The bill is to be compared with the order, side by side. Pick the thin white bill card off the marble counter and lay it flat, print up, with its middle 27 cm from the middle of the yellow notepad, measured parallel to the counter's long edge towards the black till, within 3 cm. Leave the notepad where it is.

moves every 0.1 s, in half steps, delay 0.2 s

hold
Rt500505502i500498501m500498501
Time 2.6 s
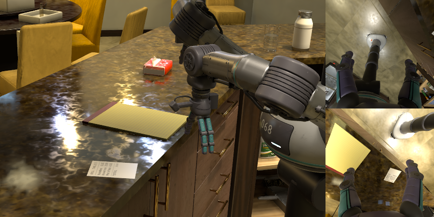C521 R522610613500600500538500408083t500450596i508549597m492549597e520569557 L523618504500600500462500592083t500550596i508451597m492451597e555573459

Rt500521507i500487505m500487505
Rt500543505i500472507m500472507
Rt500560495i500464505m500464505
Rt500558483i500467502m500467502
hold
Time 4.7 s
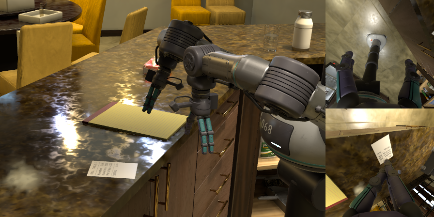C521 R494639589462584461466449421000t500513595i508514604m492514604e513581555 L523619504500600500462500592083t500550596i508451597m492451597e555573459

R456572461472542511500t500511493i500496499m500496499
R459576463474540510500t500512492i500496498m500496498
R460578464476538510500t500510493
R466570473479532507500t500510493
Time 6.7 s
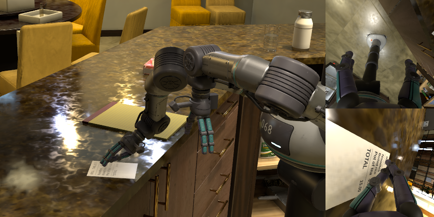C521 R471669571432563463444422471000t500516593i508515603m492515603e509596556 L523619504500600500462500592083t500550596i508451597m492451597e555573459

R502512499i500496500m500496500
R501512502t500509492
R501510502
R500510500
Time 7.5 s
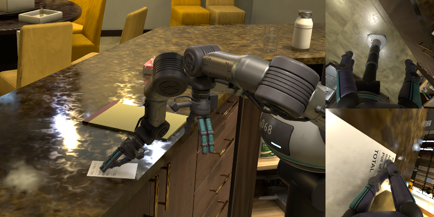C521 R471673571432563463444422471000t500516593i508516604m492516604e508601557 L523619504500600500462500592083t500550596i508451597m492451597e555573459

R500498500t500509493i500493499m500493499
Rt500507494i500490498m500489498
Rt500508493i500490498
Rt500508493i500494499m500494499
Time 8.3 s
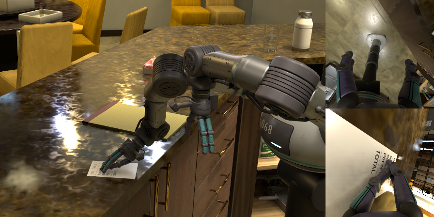C521 R471674571432563463444422471000t500517592i508517603m492517604e508601557 L523619504500600500462500592083t500550596i508451597m492451597e555573459

R524500522t500507494
R539500536t500506495
R548500546t500507494i500494499m500495499
R552500551t500506495i500495499m500494498
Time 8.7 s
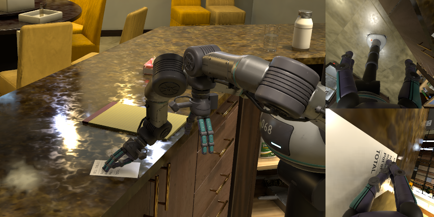C521 R475674574432563463444422471000t500517592i508516603m492517603e508601560 L523619504500600500462500592083t500550596i508451597m492451597e555573459

R554500550t500507494m500495499
R554500552t500506495m500495499
R554502550
R552500551
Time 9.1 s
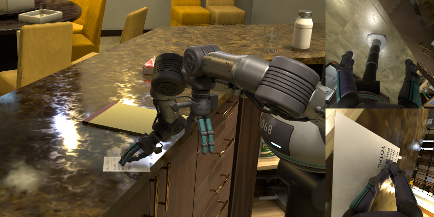C521 R486674585432563463444422471000t500518592i508517603m492516603e509604568 L523619504500600500462500592083t500550596i508451597m492451597e555573459

R552500553502500499500t500507494
R552500553
R550500547t500505495
R539500538t500506495
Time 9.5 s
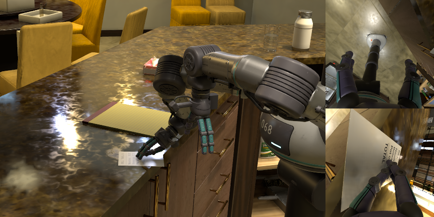C521 R497674596432563463444423470000t500518591i508517603m492517603e511607577 L523619504500600500462500592083t500550596i508451597m492451597e555573459

R527500525
R514500512t500505496
hold
Ri500495499
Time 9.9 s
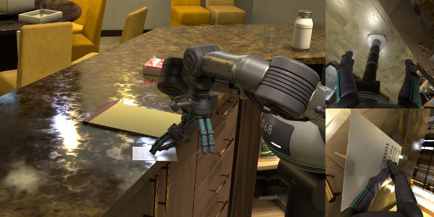C521 R505674603432563463444423470000t500518591i508517603m492517603e513610583 L523619504500600500462500592083t500550596i508451597m492451597e555573459

Rt500506495
R497498499t500505496
R490486495t500506495
R482468491t500505496i500495499
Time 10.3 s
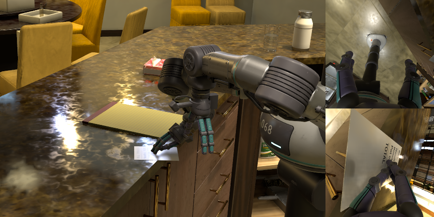C521 R505674603432563463444423470000t500518591i508517603m492517603e513610583 L523619504500600500462500592083t500550596i508451597m492451597e555573459

R487438492t500506495
R494422495t500505495e499432490
R500446500t500506495e505444503
Rt500505495e503480503
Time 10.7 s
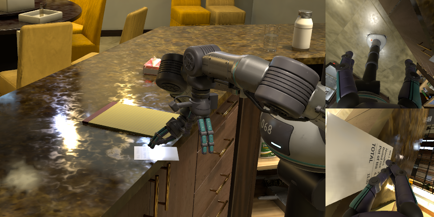C521 R502664602432564464444423470000t500518592i508515602m492516603e512600579 L523619504500600500462500592083t500550596i508451597m492451597e555573459

hold
R499500498m500496500
hold
Rt500495503i500504501m500503501
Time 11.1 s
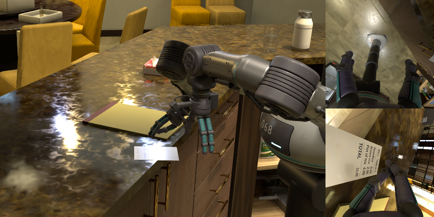C521 R502660602432564464444423470000t500517591i508515602m492516603e512597579 L523619504500600500462500592083t500550596i508451597m492451597e555573459

Rt500473511i500518500m500517500
Rt500450510i500531496m500530496
Rt500439501i500532493m500531493
Rt500456495
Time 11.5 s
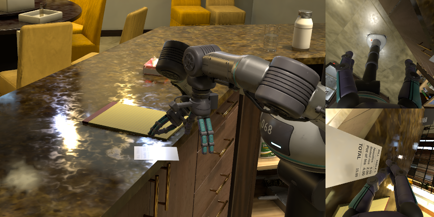C521 R502660602432564464444423470009t500504599i508524603m492525604e512597579 L523619504500600500462500592083t500550596i508451597m492451597e555573459

Rt500473493i500511496
Rt500489496i500504498
Rm500502498
R503500501499500503500t500501500i500497500m500499499
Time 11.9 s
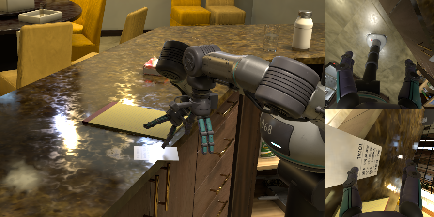C521 R502660602432564464444423470083t500451597i508551597m492548598e512597579 L523619504500600500462500592083t500550596i508451597m492451597e555573459

R512500505497500505500t500505500i500494500m500496499
R525500507496502508500t500509500i500491500m500493498e511496530
R537500510495502510500t500510500i500490500m500491498e521494548
R543502510493500513500t500510500i500489500m500494498e532496561
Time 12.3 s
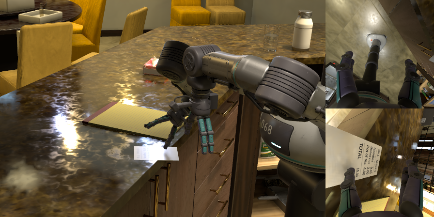C521 R504660602430561463446421471081t500453597i508546597m492545599e513598583 L523619504500600500462500592083t500550596i508451597m492451597e555573459

R543502512492500515500t500508500i500489500m500493499e536500562
R541502510492500515500t500507499i500489499m500492499e539504559
R537504510492500515500t500506500i500489500m500490500e540506554
R532506507492500515500t500506500i500490500m500489500e543508551
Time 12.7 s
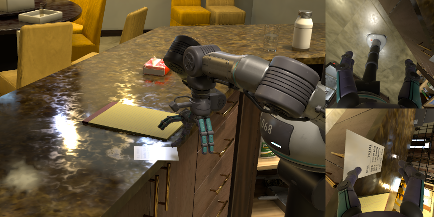C521 R513660605424552461454415476059t500464597i508533597m492535597e520597595 L523619504500600500462500592083t500550596i508451597m492451597e555573459

R527510506492500515500t500506500i500495500m500495500e538512542
R523514505492500515500t500507500i500496500m500495500e540518540
R520520504492500515500t500507500m500496500
R518528505492500515500t500500499i500496500m500496500
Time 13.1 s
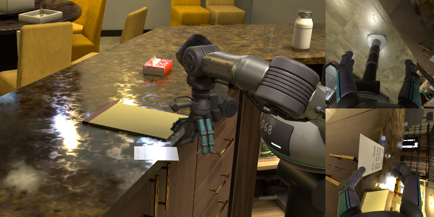C521 R519662606419541458464409481042t500471597i508523597m492525597e529600605 L523619504500600500462500592083t500550596i508451597m492451597e555573459

R516536503492500515500t500506499i500492499m500491499
R511538503492500513500t500501500i500499500m500499500
R507530502493500511500t500507499i500497499m500496499
R504520501496500508500t500501500i500504500m500503500
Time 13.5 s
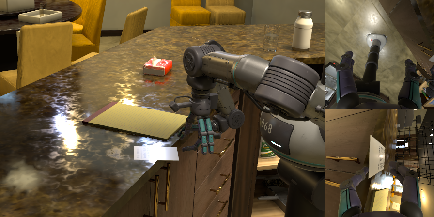C521 R522668607415529456474404487031t500477596i508518597m492519597e541607613 L523619504500600500462500592083t500550596i508451597m492451597e555573459

R503510501
hold
R500500500t500499500
hold
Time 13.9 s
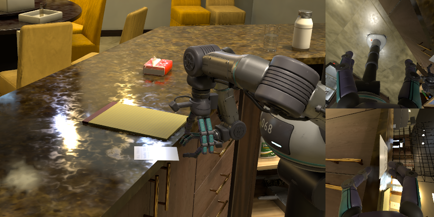C521 R523672607414524455479403489030t500479596i508520596m492521596e546609615 L523619504500600500462500592083t500550596i508451597m492451597e555573459

R497500499t500502500i500498500m500498500
R489500493t500505500i500495500m500495500
R479500488
R474502485t500505500i500496500m500496500
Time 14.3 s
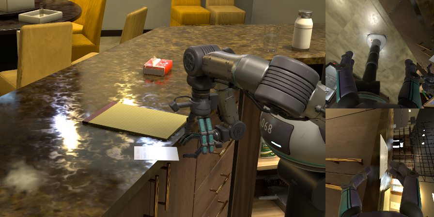C521 R523672607414524455479403489030t500479596i508521596m492521596e545609615 L523619504500600500462500592083t500550596i508451597m492451597e555573459

R474502485t500505500i500496500m500496500
R479502488502498499500t500505500i500496500m500496500
R485500492t500505500i500496500m500496500
R492500496t500505500i500496500m500496500
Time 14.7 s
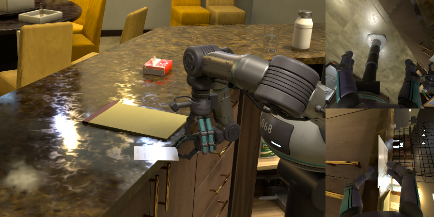C521 R517673604414524455479403489019t500486596i508515596m492515596e543609614 L523619504500600500462500592083t500550596i508451597m492451597e555573459

Rt500505500i500496500m500496500
Rt500505500i500496500m500496500
Rt500505500i500496500m500496500
Rt500505500i500496500m500496500
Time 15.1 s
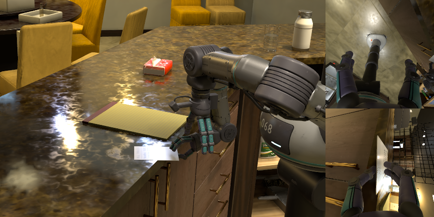C521 R516673603414524454479403488008t500491596i508511596m492511596e543608614 L523619504500600500462500592083t500550596i508451597m492451597e555573459

Rt500505500i500496500m500496500
Rt500503500i500496500m500496500
Rt500500499i500495500m500495500
Rt500504498i500497499m500498499
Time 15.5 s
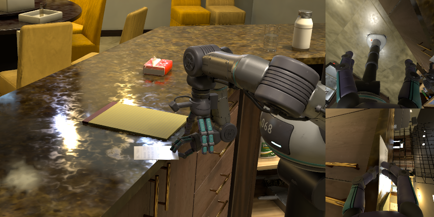C521 R516673603414524454479403488000t500496596i508507597m492507597e543608614 L523619504500600500462500592083t500550596i508451597m492451597e555573459

Rt500510495i500495497m500495497
Rt500515491i500492495m500492495
Ri500491495m500491495
Rt500513493
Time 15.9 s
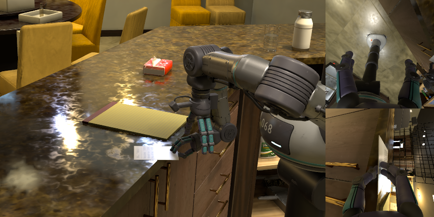C521 R516673603414524454479403488000t500497596i508506597m492506596e543608614 L523619504500600500462500592083t500550596i508451597m492451597e555573459

Rt500512493
R500494500
R496478499
R491460497
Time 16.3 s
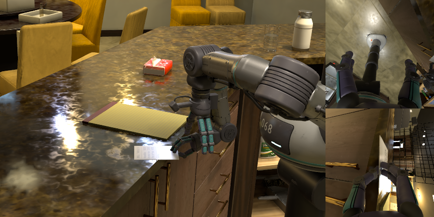C521 R516673603414524454479403488000t500498596i508506596m492506596e543608614 L523619504500600500462500592083t500550596i508451597m492451597e555573459

R482444495
R473436494500502500500
R462438491500508500500
R453446490499514498500e467442462
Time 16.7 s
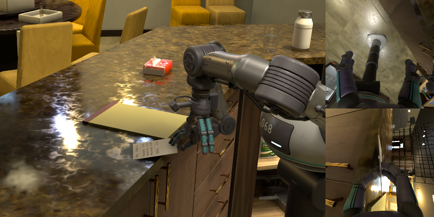C521 R513663603414525455478403488000t500498595i508506596m492506596e531601607 L523619504500600500462500592083t500550596i508451597m492451597e555573459

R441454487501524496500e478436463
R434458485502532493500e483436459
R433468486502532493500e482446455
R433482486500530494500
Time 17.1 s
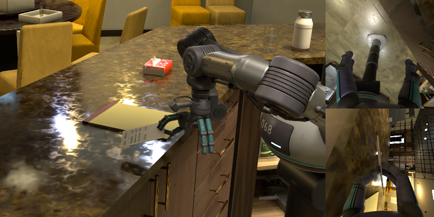C521 R502652601410527467475404491000t500498595i508506596m492506596e525588598 L523619504500600500462500592083t500550596i508451597m492451597e555573459

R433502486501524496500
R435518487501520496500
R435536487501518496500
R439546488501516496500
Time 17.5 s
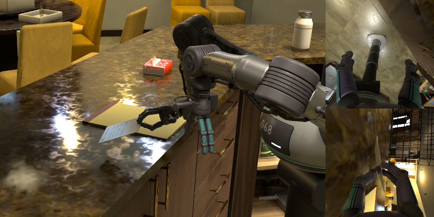C521 R487650598406531486469405496000t500498595i508506596m492506596e522583592 L523619504500600500462500592083t500550596i508451597m492451597e555573459

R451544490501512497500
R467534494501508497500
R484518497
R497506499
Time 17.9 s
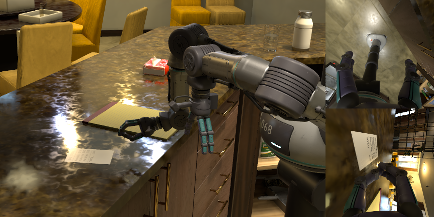C521 R475659596406534496466406499000t500502593i508503595m492503595e520590592 L523619504500600500462500592083t500550596i508451597m492451597e555573459

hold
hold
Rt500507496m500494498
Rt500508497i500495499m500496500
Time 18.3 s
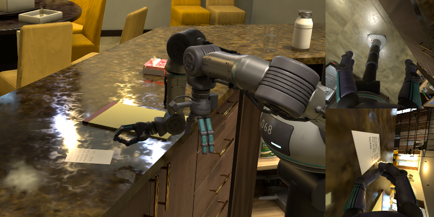C521 R474661595406534497466406499000t500502593i508503595m492503595e519591592 L523619504500600500462500592083t500550596i508451597m492451597e555573459

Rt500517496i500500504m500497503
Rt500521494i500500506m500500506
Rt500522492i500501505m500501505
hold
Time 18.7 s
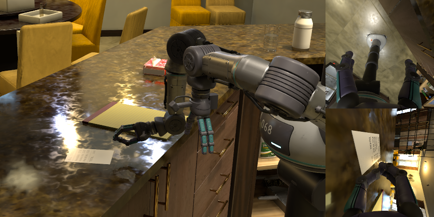C521 R474661595406534497466406499000t500506595i508506599m492506599e519591592 L523619504500600500462500592083t500550596i508451597m492451597e555573459

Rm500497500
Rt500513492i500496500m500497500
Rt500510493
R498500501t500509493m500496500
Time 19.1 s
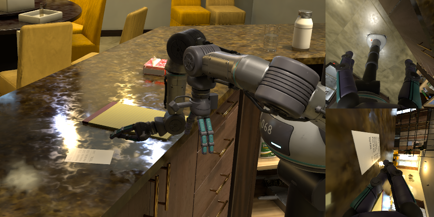C521 R474661595406534497466406499000t500514595i508512603m492511603e519591592 L523619504500600500462500592083t500550596i508451597m492451597e555573459

R489504497500496494500i500495500m500494499
R475510495502492487500t500510492i500494499m500495499
R460514494504488478500t500511491i500495499m500494499
R450518493504484472500i500494499m500496500
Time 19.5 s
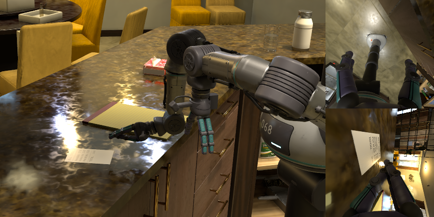C521 R472662595407537495463407498000t500514595i508513604m492512604e519591591 L523619504500600500462500592083t500550596i508451597m492451597e555573459

R447520491503482470500m500497500
R450518493502484472500m500495499
R460514494502488479500t500512491
R474510496503492484500
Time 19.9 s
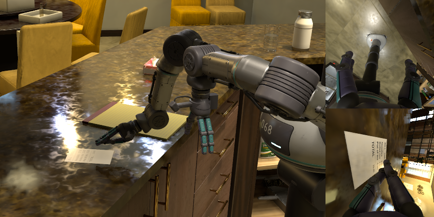C521 R462666593418555486446416490000t500513595i508512604m492512604e516592587 L523619504500600500462500592083t500550596i508451597m492451597e555573459

R487504500
Rm500498500
Rt500511492
Ri500496498m500496500
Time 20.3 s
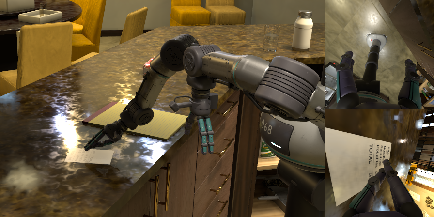C521 R457668593424563483439422486000t500513595i508512604m492512604e515594586 L523619504500600500462500592083t500550596i508451597m492451597e555573459

Rt500512492i500496498m500495499
R499504498t500511492i500496498
R500510500t500511492i500496498
R502512499t500510493i500496498m500497500
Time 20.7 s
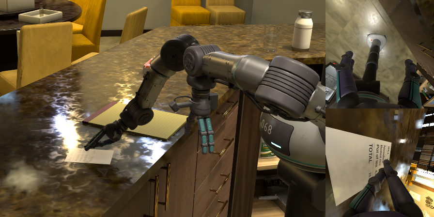C521 R457668593424563483439422486000t500513595i508512604m492511604e515594586 L523619504500600500462500592083t500550596i508451597m492451597e555573459

R502510499i500496498m500498500
R500510500i500496497m500498500
R500510500m500495499
R500510500t500510493m500495499
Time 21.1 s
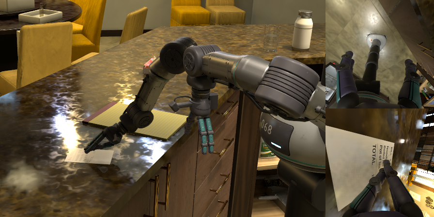C521 R457670593424563483439422486000t500513595i508512604m492513604e515596586 L523619504500600500462500592083t500550596i508451597m492451597e555573459

R502512499i500495497
R502512499i500497499m500496500
R500512500m500498500
R500512500m500496500
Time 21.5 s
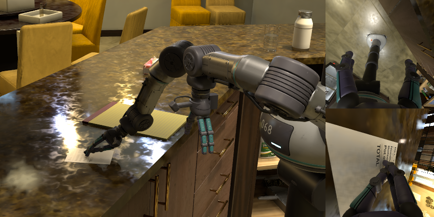C521 R457673593424562483439422486000t500515594i508511601m492513604e514599586 L523619504500600500462500592083t500550596i508451597m492451597e555573459

R500498500m500492499
Ri500493499
hold
Ri500496500m500493499
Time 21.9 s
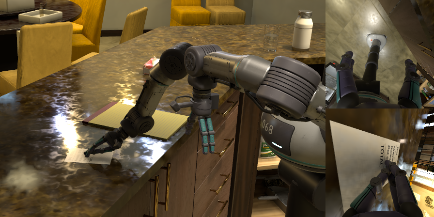C521 R457673593424562483439422487000t500516594i508512602m492515604e514599586 L523619504500600500462500592083t500550596i508451597m492451597e555573459

hold
Rt500508495m500494499
R505500503
R518500505t500507495
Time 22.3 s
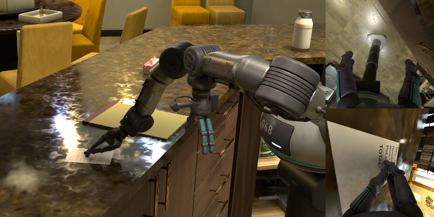C521 R457673593424562483439422486000t500515594i508512602m492514604e514599586 L523619504500600500462500592083t500550596i508451597m492451597e555573459

R535500510t500506496
R553502517
R565502519i500496500
R569500520
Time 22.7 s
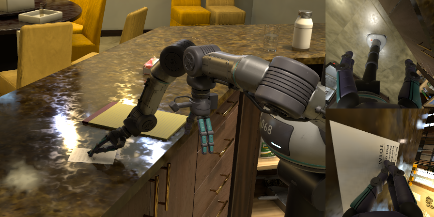C521 R462673594424562483439422486000t500515594i508512603m492514604e516596588 L523619504500600500462500592083t500550596i508451597m492451597e555573459

R570502522t500506496m500493498
R570502522m500493498
R570502522i500494499m500494498
R569500520i500494499m500493498
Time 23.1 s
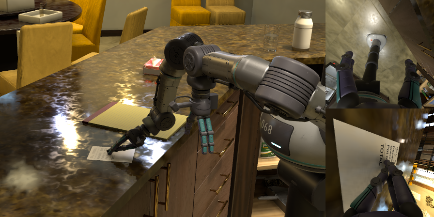C521 R476673599424562483439422486000t500515594i508513603m492514604e519593593 L523619504500600500462500592083t500550596i508451597m492451597e555573459

R569502520t500506496m500492497
R567502521
R568502523t500505496m500491496
R570502522t500505496m500490496
